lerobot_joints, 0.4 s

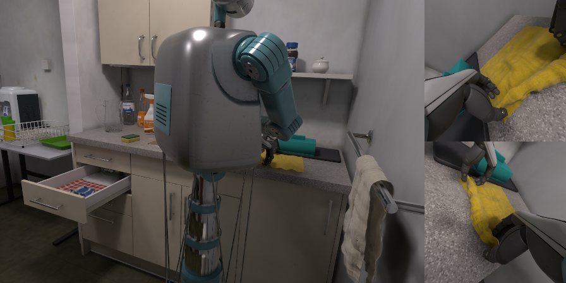R joints 47 -16 -91 69 12 -91 99, 360 140 314, -6 1 -100, 98 -18 -6, 35, tips 15 22 124, 21 72 125, 4 72 125. L joints 39 43 -51 75 69 -48 -24, 512 277 315, -4 4 -100, -76 65 6, 35, tips 15 -22 125, 21 -71 126, 4 -72 126. Torso joints 473. Base. Camera -396 -807 706, 44 86 -25, 89 -45 5
{"right_j1.pos": 46.5, "right_j2.pos": -15.5, "right_j3.pos": -90.9, "right_j4.pos": 69.3, "right_j5.pos": 11.7, "right_j6.pos": -90.7, "right_j7.pos": 98.7, "right_grip.pos": 37, "right_thumb_x.pos": 15.4, "right_thumb_y.pos": 21.5, "right_thumb_z.pos": 124.4, "right_index_x.pos": 21.2, "right_index_y.pos": 71.9, "right_index_z.pos": 125.0, "right_middle_x.pos": 4.0, "right_middle_y.pos": 71.5, "right_middle_z.pos": 124.9, "left_j1.pos": 39.5, "left_j2.pos": 42.7, "left_j3.pos": -50.6, "left_j4.pos": 75.0, "left_j5.pos": 68.8, "left_j6.pos": -48.0, "left_j7.pos": -24.2, "left_grip.pos": 36, "left_thumb_x.pos": 15.2, "left_thumb_y.pos": -21.6, "left_thumb_z.pos": 124.8, "left_index_x.pos": 21.1, "left_index_y.pos": -71.5, "left_index_z.pos": 125.5, "left_middle_x.pos": 4.2, "left_middle_y.pos": -71.7, "left_middle_z.pos": 125.6, "t1.pos": 472.7, "forward.pos": 0.0, "left.pos": 0.0, "turn_left.pos": 0.0}

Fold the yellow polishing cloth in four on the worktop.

{"right_j1.pos": 47.0, "right_j2.pos": -15.5, "right_j3.pos": -90.7, "right_j4.pos": 71.3, "right_j5.pos": 11.0, "right_j6.pos": -93.0, "right_j7.pos": 99.2, "right_grip.pos": 36, "right_thumb_x.pos": 15.2, "right_thumb_y.pos": 21.6, "right_thumb_z.pos": 124.5, "right_index_x.pos": 20.8, "right_index_y.pos": 72.2, "right_index_z.pos": 125.0, "right_middle_x.pos": 4.0, "right_middle_y.pos": 72.0, "right_middle_z.pos": 125.0, "left_j1.pos": 39.4, "left_j2.pos": 43.9, "left_j3.pos": -50.0, "left_j4.pos": 77.1, "left_j5.pos": 69.5, "left_j6.pos": -48.3, "left_j7.pos": -24.2, "left_grip.pos": 35, "left_thumb_x.pos": 15.3, "left_thumb_y.pos": -21.7, "left_thumb_z.pos": 124.8, "left_index_x.pos": 21.1, "left_index_y.pos": -71.4, "left_index_z.pos": 125.6, "left_middle_x.pos": 3.9, "left_middle_y.pos": -71.3, "left_middle_z.pos": 125.6, "t1.pos": 472.7, "forward.pos": -0.1, "left.pos": 0.1, "turn_left.pos": 0.0}
